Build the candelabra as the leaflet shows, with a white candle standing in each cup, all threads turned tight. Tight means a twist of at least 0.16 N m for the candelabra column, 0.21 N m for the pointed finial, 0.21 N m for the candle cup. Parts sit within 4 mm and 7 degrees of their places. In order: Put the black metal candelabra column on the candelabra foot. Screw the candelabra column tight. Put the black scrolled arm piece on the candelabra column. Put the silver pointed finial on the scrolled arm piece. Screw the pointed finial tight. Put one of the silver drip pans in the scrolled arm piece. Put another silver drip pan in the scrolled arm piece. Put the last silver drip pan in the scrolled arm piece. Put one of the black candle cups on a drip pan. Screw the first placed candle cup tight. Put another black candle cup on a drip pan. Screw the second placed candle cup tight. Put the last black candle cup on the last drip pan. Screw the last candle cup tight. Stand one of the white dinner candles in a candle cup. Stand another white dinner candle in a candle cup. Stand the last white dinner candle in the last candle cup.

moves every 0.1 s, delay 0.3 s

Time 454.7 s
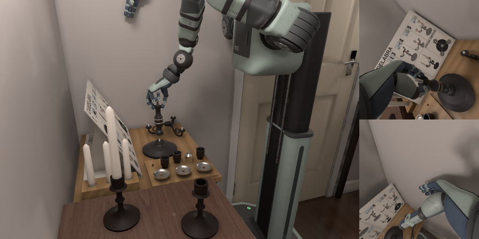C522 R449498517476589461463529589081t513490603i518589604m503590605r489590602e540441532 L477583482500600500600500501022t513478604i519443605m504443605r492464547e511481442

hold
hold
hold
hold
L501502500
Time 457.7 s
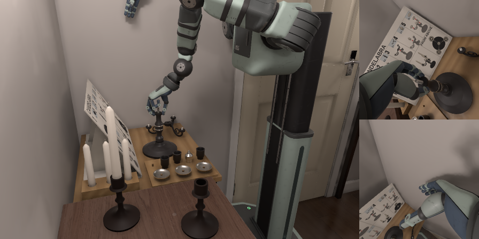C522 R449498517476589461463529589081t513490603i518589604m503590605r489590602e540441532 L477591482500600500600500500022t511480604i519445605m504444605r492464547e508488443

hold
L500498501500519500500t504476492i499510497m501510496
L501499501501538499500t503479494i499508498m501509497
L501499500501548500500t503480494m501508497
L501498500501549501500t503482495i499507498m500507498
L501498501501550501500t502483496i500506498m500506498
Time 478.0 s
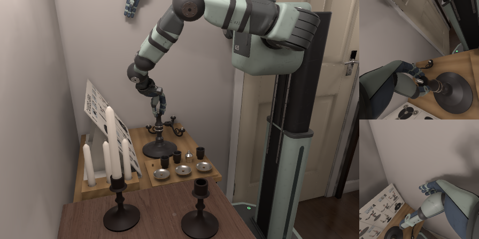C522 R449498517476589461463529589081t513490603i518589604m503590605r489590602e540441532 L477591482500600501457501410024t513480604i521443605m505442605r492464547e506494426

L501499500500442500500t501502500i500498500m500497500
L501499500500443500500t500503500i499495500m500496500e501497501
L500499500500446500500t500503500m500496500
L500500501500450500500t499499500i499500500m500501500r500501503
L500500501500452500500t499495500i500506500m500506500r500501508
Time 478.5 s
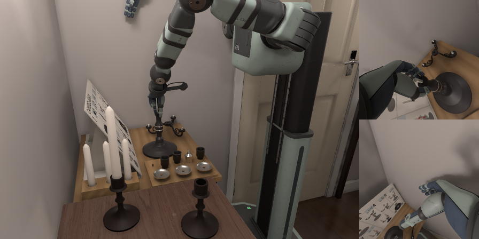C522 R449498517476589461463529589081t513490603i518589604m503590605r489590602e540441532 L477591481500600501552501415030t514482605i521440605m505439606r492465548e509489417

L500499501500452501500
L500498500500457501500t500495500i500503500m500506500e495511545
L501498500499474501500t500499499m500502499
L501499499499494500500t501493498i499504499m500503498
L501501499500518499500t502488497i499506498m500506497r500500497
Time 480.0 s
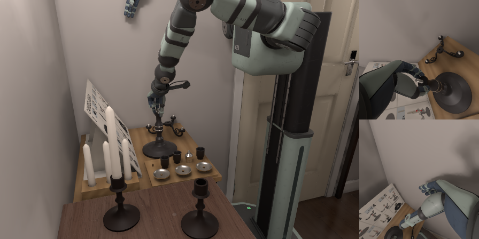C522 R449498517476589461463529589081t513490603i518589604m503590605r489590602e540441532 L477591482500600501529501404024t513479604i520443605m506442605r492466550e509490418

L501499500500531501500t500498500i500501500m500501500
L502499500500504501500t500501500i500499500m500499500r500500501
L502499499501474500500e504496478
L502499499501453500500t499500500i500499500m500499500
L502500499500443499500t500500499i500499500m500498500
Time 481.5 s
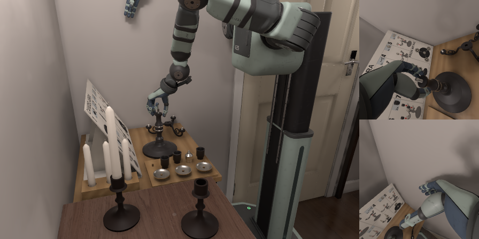C522 R449498517476589461463529589081t513490603i518589604m503590605r489590602e540441532 L477591482500600501596500473028t512481604i520440606m506439605r492466555e507490432

L501500498499523499500t502489497i499505498m499505498r500500497
L501500498500539499500t502485496i499507498m499507497
L501500498501546500500t500487496i499507498r500500498
L501499499501548501500t499487496i499508498r500500498
L500499499501551501500r500500498e505506467
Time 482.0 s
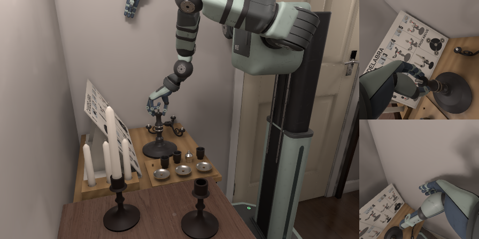C522 R449498517476589461463529588081t513490603i518589604m503590605r489590602e540441532 L477591482500600500598500479024t514479604i520442605m505442605r492466554e507489430

L500499500501554501500t498487497r500500498
L500499500501557501500
L500499500501559501500r500500498
L500499500500559500500
L500499500500559500500
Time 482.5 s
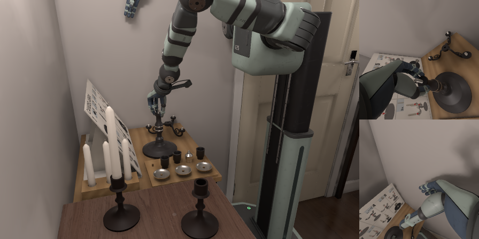C522 R449498517476589461463529589081t513490603i518589604m503590605r489590602e540441532 L477591482500600500545501411023t514478604i520443605m505442605r492466551e509490417

L501499500500548500500t498487496r500499498
L501498500500526500500
hold
hold
L501499500501501501500t498489497i499506499m501505499r500499499
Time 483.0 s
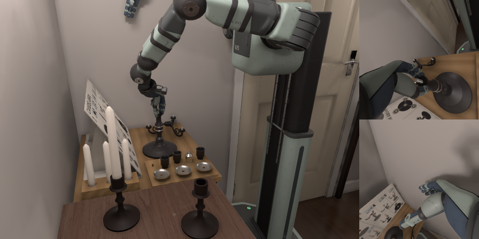C522 R449498517476589461463529589081t513490603i518589604m503590605r489590602e540441532 L477591482500600500455500411023t513478604i520443605m505442605r492465548e506495429

L501499500501497501500t500496499i500502499m500502499r500499500
L501499500501477500500t501500500i500499500m499500500r500500501e503497480
L501499500500456500500t501501500m499500500r500501501
L501499500500445500500t501500500i500499500m500499500r500501500
L502499499500443500500t501500500i500499500m500498500e508494474
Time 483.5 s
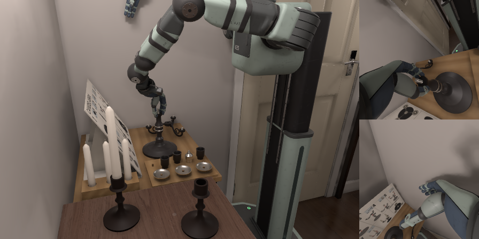C522 R449498517476589461463529589081t513490603i518589604m503590605r489590602e540441532 L477591482499600501457501410025t513479604i521442605m505441605r492464547e506494426

L502499500501443500500t500502500i500497500m500497500
L500499500500443500500t500503500m500497500
L500499500500446500500
L500500501500450500500t499500500i499501500m501500500r500500502
L500500501500451500500t500495500i499505500m501504500r500501508e493501539
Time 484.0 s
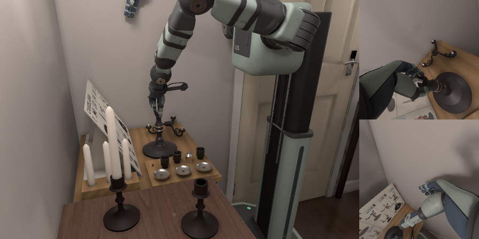C522 R449498517476589461463529589081t513490603i518589604m503590605r489590602e540441532 L478591481500600501552501414030t513481604i521439605m504438605r492465548e509490416

L500499500500452500500
L501499500500457501500t500495500i500501500m500505500
L501499499500473501500t500501500i500501500m501500500
L501499499499490500500t502487497i499508498m500506498r500500499
Lt503475491i498514496m499512495r500500497
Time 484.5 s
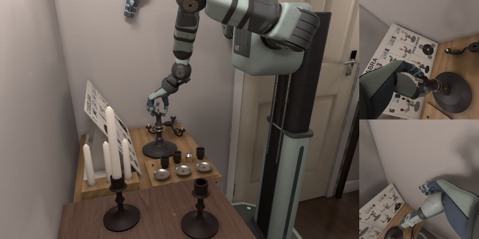C522 R449498517476589461463529589081t513490603i518589604m503590605r489590602e540441532 L477591482500600501599501485026t513479604i520441606m505440605r492466555e507491436

hold
Li498514496m500511496r500500498
L501499499500500500500t503475491i498515496m500512496r500500498
L500499499500502500500t504471488i498517495m500514495r500500498
L501499499500511500500t503477491i499514496m500511496r500500498
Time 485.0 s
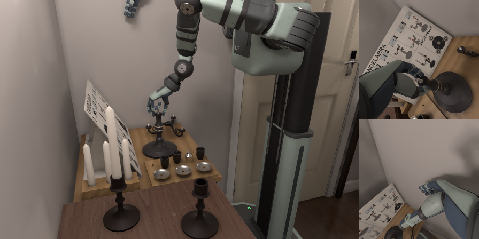C522 R449498517476589461463529589081t513490603i518589604m503590605r489590602e540441532 L478591482500600501600500500023t512477604i520442605m505442605r492466553e507491439

L501499499500521500500r500500498
L501499499501526500500i498513496r500500498
L501499500501527500500r500499498
L501499500500527500500t502475491i497514496
L501499500500526500500t502476491i498513496r500499499
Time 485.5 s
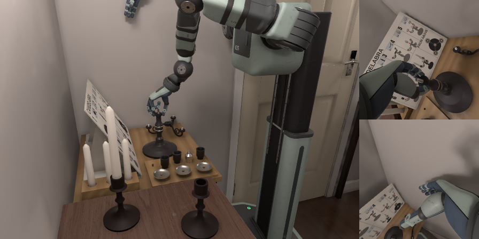C522 R449498517476589461463529589081t513490603i518589604m503590605r489590602e540441532 L477591482500600500598500481022t513478604i521443605m505443605r492466550e507490431

L501499500500526500500r500499499
L501499500500527501500t502475491i498514496
L501499500500527501500t502476491i498513496r500499499e502506482
L501499500500526500500
L501499500500526500500
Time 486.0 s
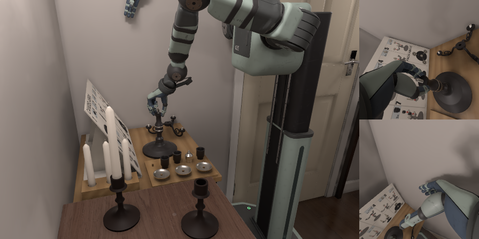C522 R449498517476589461463529589081t513490603i518589604m503590605r489590602e540441532 L477591481500600500579500439023t513478604i520443605m505443605r492465548e509489419

L501499500500526500500
L502499500500526500500
L502499500500526500500
L502499500500526500500
L502499500500526500500
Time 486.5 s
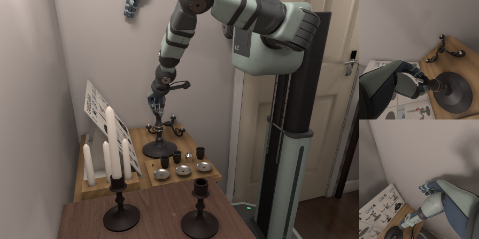C522 R449498517476589461463529589081t513490603i518589604m503590605r489590602e540441532 L477591481500600501546501411023t513478604i520442605m505443605r492464547e509491415

L502499500500526500500
L502499500500524500500
L502499500500518500500t500473490i498515496m500511496
L503499500500512500500t499470487i498517494m499512495
L503499500500509500500t499467485i498519493m499514494
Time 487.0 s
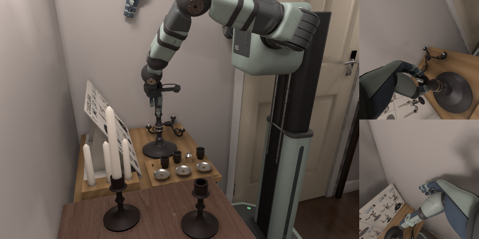C522 R449498517476589461463529589081t513490603i518589604m503590605r489590602e540441532 L477591481500600501501501400023t514478604i520442605m505443605r492464547e508492419

L503499500500509500500
L502499500500509500500i499519494
L501499500500497500500
hold
Lt497468485m501512495
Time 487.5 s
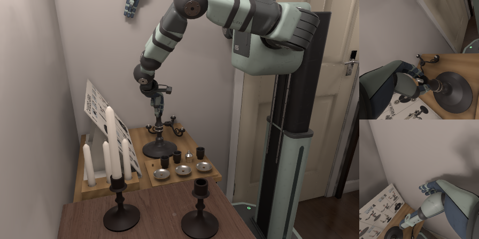C522 R449498517476589461463529589081t513490603i518589604m503590605r489590602e540441532 L477591482499600501476501403022t516477604i519442605m504444604r492464547e507494423

L502499500
hold
L502499500500501500500t498466483i498520493m501514494
L502499500500503500500t498465483m500515494
L502499500500506500500
L502499499500508500500
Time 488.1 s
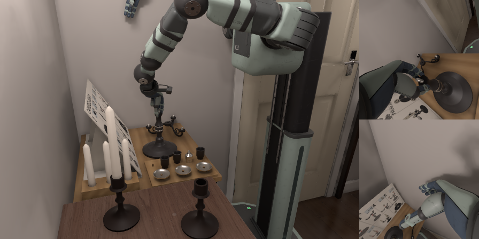C522 R449498517476589461463529589081t513490603i518589604m503590605r489590602e540441532 L477591482500600501480501402022t515477604i520442605m504443605r492464547e507493422

L501499500500509501500
L501499500500509500500m501516493
L501499500500509500500
L501499500500509500500
L502499500500509500500
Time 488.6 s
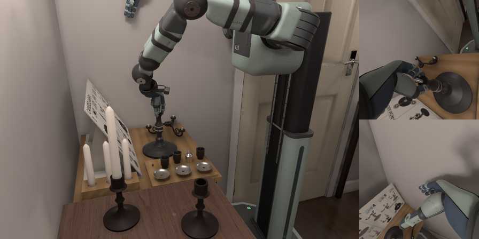C522 R449498517476589461463529589081t513490603i518589604m503590605r489590602e540441532 L477591481499600501469501405021t514477604i521443605m503443605r492464547e506494425

L502499500500507500500
L501499500500498500500
Lt496466483
hold
hold
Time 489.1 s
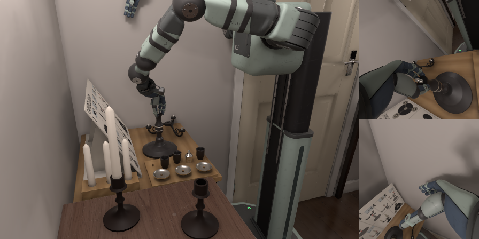C522 R449498517476589461463529589081t513490603i518589604m503590605r489590602e540441532 L477591482500600501458501409021t515477604i521443605m503444605r492464547e506495426

hold
L501499500500503500500
L501499500500505500500
L501499500500507500500
L501499500500508501500
L501499500500500500500
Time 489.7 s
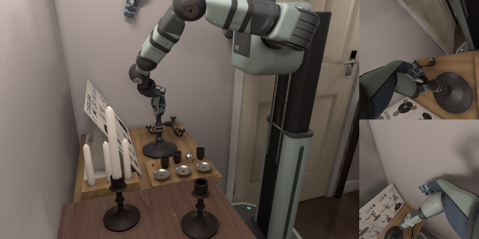C522 R449498517476589461463529589081t513490603i518589604m503590605r489590602e540441532 L477591481500600501460501408021t515476604i521443605m503443605r492464547e506495427

Lt495466483i496520493
hold
Lm502517492
hold
Lt498467484i497519493
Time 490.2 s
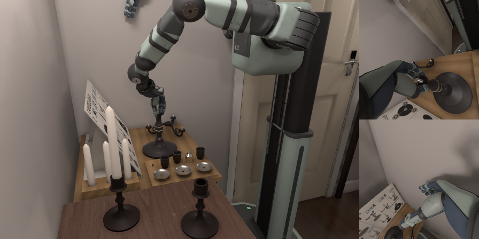C522 R449498517476589461463529589081t513490603i518589604m503590605r489590602e540441532 L477591481500600501458501409021t514476604i521443605m503443605r492464547e506495427

L501499500500497500500t497483494i498509497m501508497
L501499500500492500500t499500500i499500500m499500500
L502499500500491500500t499500500i499499500m499500500
Lt499500500i500499500m499500500
Li500499500m499500500
Lt500500499i500499500m500499500
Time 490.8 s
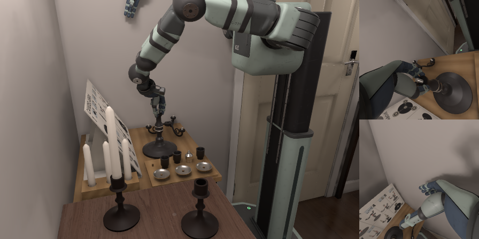C522 R449498517476589461463529589081t513490603i518589604m503590605r489590602e540441532 L477591482500600501465501406024t514479604i521442606m504442605r492464547e506495425

Lt500505500i500495500m500495500r500500501
Lt500509500i499492500m501490500r500501504
Lt500510500i499493500m501491500r500502505
Lt500506500m502496500r500502506
Lt500502500
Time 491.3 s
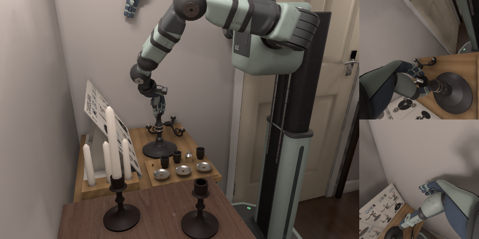C522 R449498517476589461463529589081t513490603i518589604m503590605r489590602e540441532 L477591482500600501467501406035t513484604i521436606m503436605r492464548e506494425

Lm501501500r500500503
hold
L501494500
L501484500r500500501
L501476502500499500500t500503500i500497500m500497500
L502472507500497499500
